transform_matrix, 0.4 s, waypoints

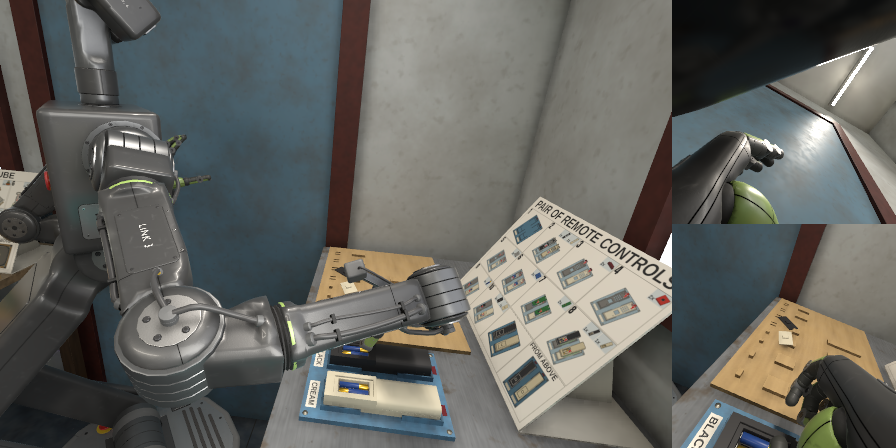R 340 -449 59, -15 33 -93, 66 74 15, 18, tips 17 24 107, 17 70 108, 6 43 74, -10 40 66, -21 39 59. L 218 147 264, 84 -24 49, 44 -24 -86, 96, tips 15 12 123, 21 -106 124, 4 -106 125, -13 -107 122, -28 -104 102. Base. Camera -18 -821 435, 56 76 -33, 81 -58 8
right matrix: -0.736 0.659 -0.153 0.340 0.591 0.737 0.328 -0.449 0.329 0.151 -0.932 0.059; gripper: 0.018; thumb: 0.017 0.024 0.107; index: 0.017 0.070 0.108; middle: 0.006 0.043 0.074; ring: -0.010 0.040 0.066; little: -0.021 0.039 0.059
left matrix: -0.322 0.442 0.837 0.218 -0.942 -0.240 -0.236 0.147 0.096 -0.864 0.494 0.264; gripper: 0.096; thumb: 0.015 0.012 0.123; index: 0.021 -0.106 0.124; middle: 0.004 -0.106 0.125; ring: -0.013 -0.107 0.122; little: -0.028 -0.104 0.102
base: 0.000 0.000 0.000

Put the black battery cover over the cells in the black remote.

right matrix: -0.498 0.864 -0.075 0.420 0.820 0.497 0.284 -0.325 0.283 0.080 -0.956 0.078; gripper: 0.022; thumb: 0.017 0.021 0.107; index: 0.017 0.073 0.108; middle: 0.006 0.044 0.074
left matrix: -0.322 0.442 0.837 0.218 -0.942 -0.240 -0.236 0.147 0.097 -0.864 0.494 0.264
